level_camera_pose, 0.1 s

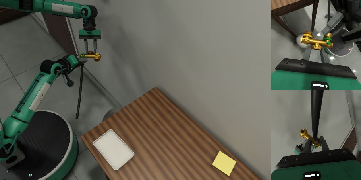R -280 770 805, 47 50 73, -71 70 -2, 31. L -246 766 877, -1 86 -52, -100 -3 -3, 33. Camera 891, 0 78 62, 100 0 0
R430692451547550573429570498031 L438692469499586448400497497033

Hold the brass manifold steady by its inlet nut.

R430692451541555573422562498017 L438692469499586448400497497017
